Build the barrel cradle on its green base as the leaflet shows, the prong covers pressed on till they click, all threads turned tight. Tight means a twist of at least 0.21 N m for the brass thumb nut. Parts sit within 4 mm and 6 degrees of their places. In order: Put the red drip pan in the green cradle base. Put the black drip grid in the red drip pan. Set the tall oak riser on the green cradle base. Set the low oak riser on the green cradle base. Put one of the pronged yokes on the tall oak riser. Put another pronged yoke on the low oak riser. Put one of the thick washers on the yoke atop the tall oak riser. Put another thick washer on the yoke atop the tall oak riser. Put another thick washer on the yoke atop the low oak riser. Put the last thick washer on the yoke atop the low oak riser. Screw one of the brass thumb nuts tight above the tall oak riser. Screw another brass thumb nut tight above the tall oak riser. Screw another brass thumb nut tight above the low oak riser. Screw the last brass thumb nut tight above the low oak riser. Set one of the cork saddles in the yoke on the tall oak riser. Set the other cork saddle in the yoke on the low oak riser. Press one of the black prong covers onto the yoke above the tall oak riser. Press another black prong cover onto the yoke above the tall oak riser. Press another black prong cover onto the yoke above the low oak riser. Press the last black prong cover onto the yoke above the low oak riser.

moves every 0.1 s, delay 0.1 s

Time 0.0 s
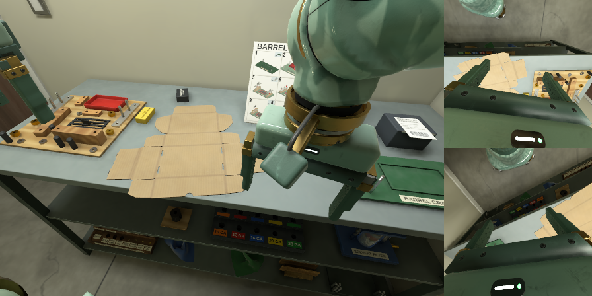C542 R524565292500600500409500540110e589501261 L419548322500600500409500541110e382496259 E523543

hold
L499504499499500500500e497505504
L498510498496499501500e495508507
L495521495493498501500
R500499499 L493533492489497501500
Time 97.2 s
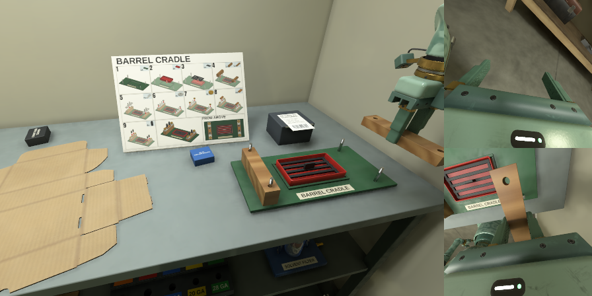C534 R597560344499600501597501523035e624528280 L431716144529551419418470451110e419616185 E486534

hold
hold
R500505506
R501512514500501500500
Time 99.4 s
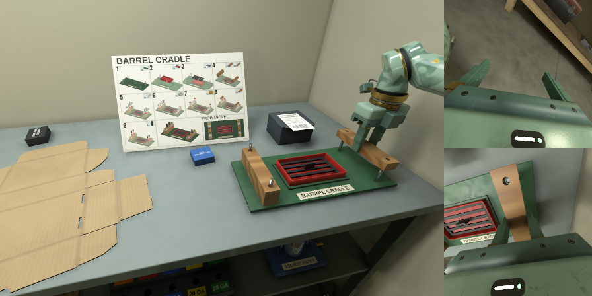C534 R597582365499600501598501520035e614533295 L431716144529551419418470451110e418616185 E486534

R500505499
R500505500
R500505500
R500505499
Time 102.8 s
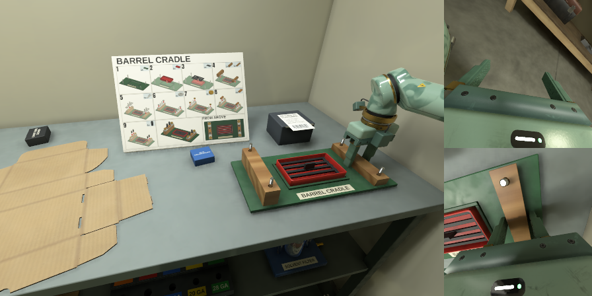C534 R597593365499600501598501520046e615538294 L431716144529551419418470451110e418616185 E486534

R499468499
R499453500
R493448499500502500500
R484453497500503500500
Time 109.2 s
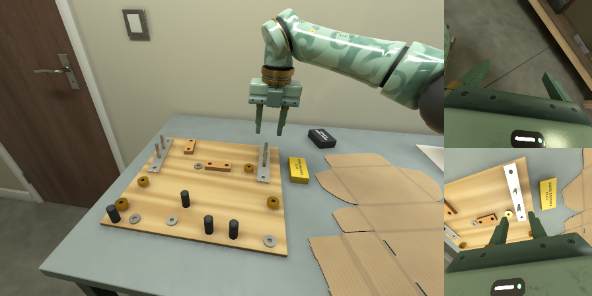C534 R531570367499600500598501479042e578527313 L431716144530551419418470451110e419616185 E486534

R503526507
R501517502
R500507499
R500502499
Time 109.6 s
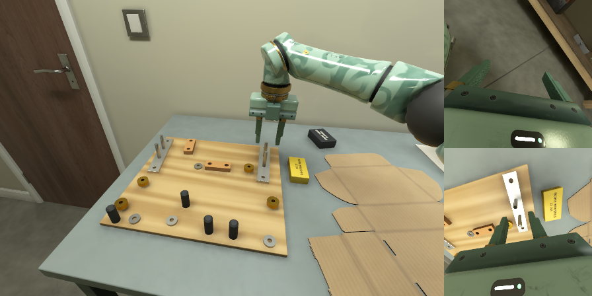C534 R532578369499600500598501479042e579532314 L431716144529551419418470451110e418616185 E486534

hold
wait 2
R500503499
R499509499
R499517498
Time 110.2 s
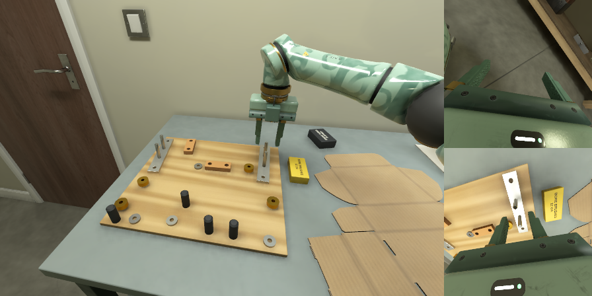C534 R532579369499600500598501479042e579533314 L431716144529551419418470451110e419616185 E486534

R499522497
R499524498
R499523499
R500519500
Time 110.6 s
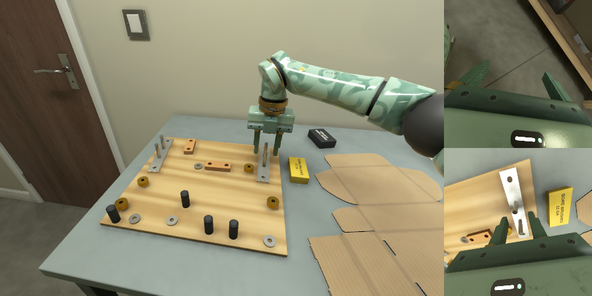C534 R531589368499600500598501479042e580538314 L431716144530551419418470451110e418616185 E486534

R500515499
R500510499
R500506500
hold
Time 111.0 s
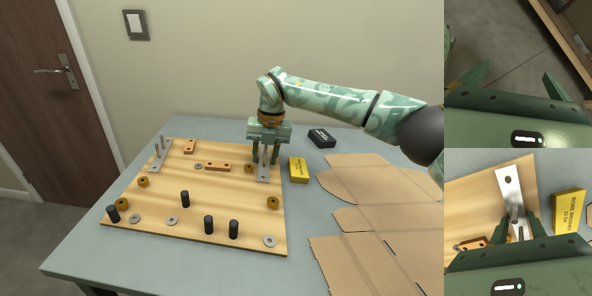C534 R531595368499600500598501479042e580541314 L431716144530551419418470451110e418616185 E486534

R500501499
hold
hold
R500499499500500500460
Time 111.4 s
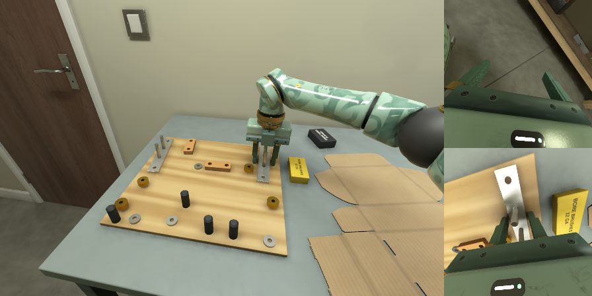C534 R531595368499600500598501479042e580541314 L431716144529551419418470451110e419616185 E486534

R500499499500500500460
R500500500500500500469
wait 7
R501498500
R500491500
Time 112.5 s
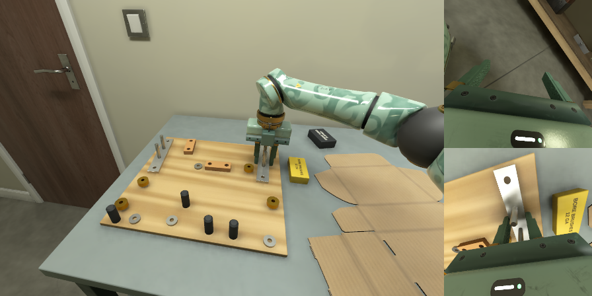C534 R531595368499600500598501479032e580541314 L431716144530551419418470451110e419616185 E486534

R500480500
R500462499
R504449498
R513450494500498500500
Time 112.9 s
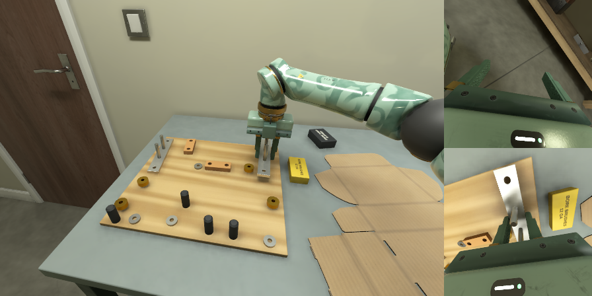C534 R531584368499600500598501479032e580533313 L431716144530551419418470451110e418616185 E486534

R525460489500497500500
R540475484500495500500
R552487479500493500500
R560495476499492500500
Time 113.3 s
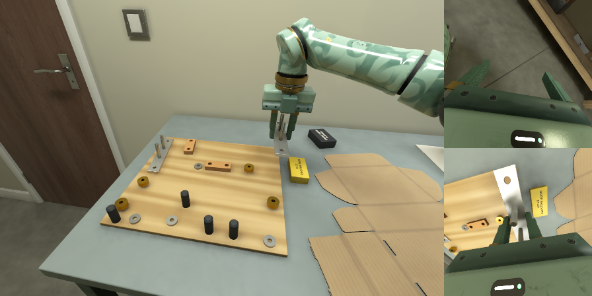C534 R544570363499600501599501484032e594527307 L431716144530551419418470451110e419616185 E486534

R563499474499492500500
R563500474499492500500
R564500474499491499500
R563499474499491499500
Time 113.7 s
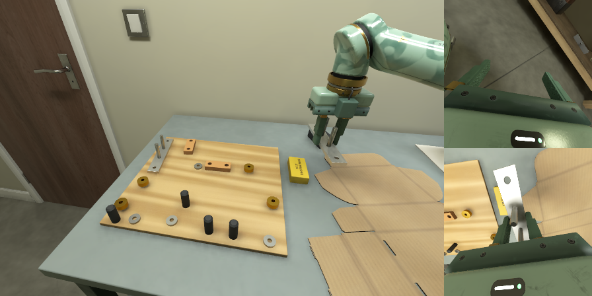C534 R570569353499600501600501496032e614529293 L431716144529551419418470451110e418616185 E486534

R564499474500492500500
R564500474500492500500
R564500473499492499500
R563500474499492499500
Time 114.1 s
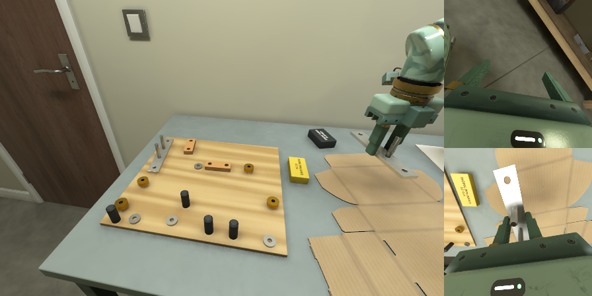C534 R596569342499600501600501509032e628535276 L431716144529551419418470451110e418616185 E486534

R563500475500492499500
R556500477500492499500
R548500480499493499500
R534499486499495499500
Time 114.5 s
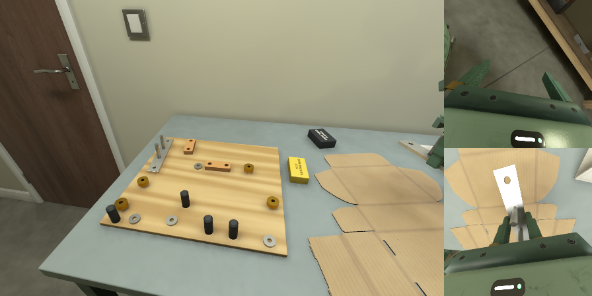C534 R621569332499600501598501520032e634542265 L430716144529551419418470451110e418616185 E486534

R521499492
R510500496500499499500
hold
hold
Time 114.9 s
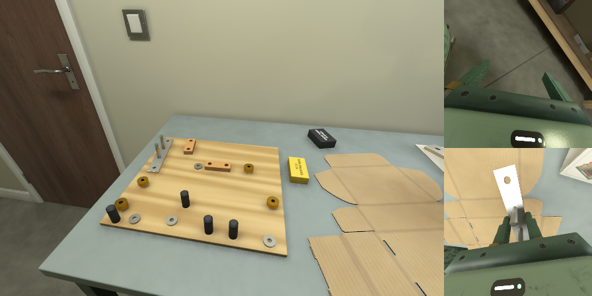C534 R629569329500600501597500523032e635544262 L431716144529551419418470451110e418616185 E486534

hold
B499498498
B498493494
B496486487
B493479480
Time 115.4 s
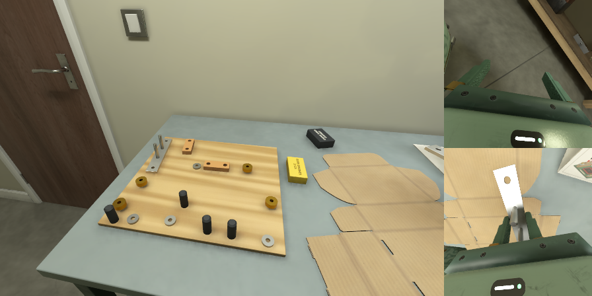C534 R629569329500600501597500523032e637544262 L431716144530551419418470451110e420616186 E486534

B490472473
B488466468
B486461463
R501499500 B484457459
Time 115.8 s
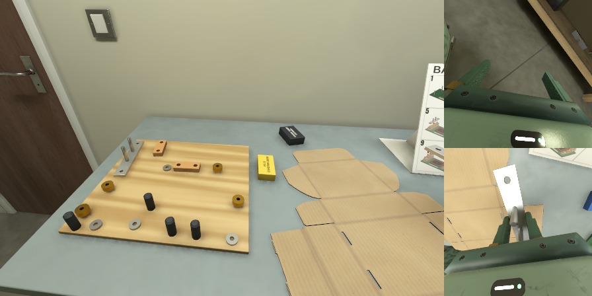C534 R629569329500600501597500523032e638544260 L431716144530551419418470451110e421616187 E486534

B483454457
B483453456
B483453455
B483454456
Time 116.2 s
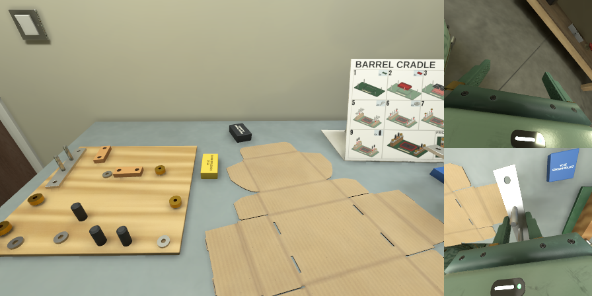C534 R629569329500600501597500523032e638544260 L431716144529551419418470451110e421616187 E486534

B483456458
B485459461
B487464466
B490470472
